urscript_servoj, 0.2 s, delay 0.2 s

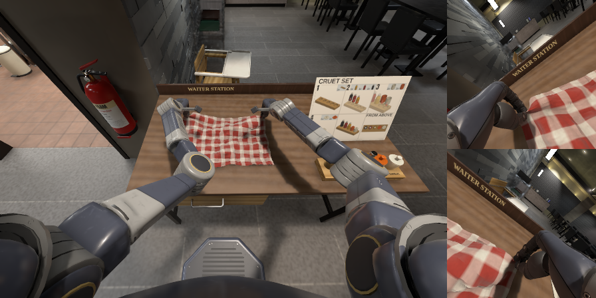R joints 28 62 -76 50 32 -36 37, 740 -210 871, 25 1 -97, 97 1 25, 0, tips 14 39 124, 24 47 125, 6 48 124, -10 43 56, -22 42 51. L joints -26 60 70 51 -28 -39 -34, 739 187 873, 24 0 -97, -97 -1 -24, 0, tips 11 -39 124, 18 -50 125, 5 -51 125, -10 -43 56, -22 -42 51. Torso joints 601. Base. Head 0 54. Camera 108 -1 1452, 58 0 -81, 0 -100 0
servoj([0.4885, 1.0805, -1.3259, 0.8805, 0.5575, -0.6230, 0.6392]) # right
rq_move(255) # right
set_thumb([0.014, 0.039, 0.124]) # right
set_index([0.024, 0.047, 0.125]) # right
set_middle([0.006, 0.048, 0.124]) # right
set_ring([-0.010, 0.043, 0.056]) # right
set_little([-0.022, 0.042, 0.051]) # right
servoj([-0.4583, 1.0391, 1.2221, 0.8910, -0.4871, -0.6720, -0.5984]) # left
rq_move(255) # left
set_thumb([0.011, -0.039, 0.124]) # left
set_index([0.018, -0.050, 0.125]) # left
set_middle([0.005, -0.051, 0.125]) # left
set_ring([-0.010, -0.043, 0.056]) # left
set_little([-0.022, -0.042, 0.051]) # left
set_torso([0.601])
set_base([0.000, 0.000, 0.0000])
set_head([0.0001, 0.9492])

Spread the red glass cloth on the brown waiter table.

servoj([0.3584, 1.0857, -1.3040, 0.6272, 0.6355, -0.4786, 0.5603]) # right
set_thumb([0.019, 0.069, 0.109]) # right
set_index([0.018, 0.033, 0.118]) # right
set_middle([0.005, 0.035, 0.116]) # right
set_little([-0.021, 0.042, 0.051]) # right
servoj([-0.3374, 1.0568, 1.2031, 0.6410, -0.5549, -0.5206, -0.5357]) # left
set_thumb([0.019, -0.071, 0.109]) # left
set_index([0.019, -0.036, 0.119]) # left
set_middle([0.004, -0.036, 0.117]) # left
set_little([-0.021, -0.041, 0.051]) # left
set_base([0.000, 0.000, -0.0001])
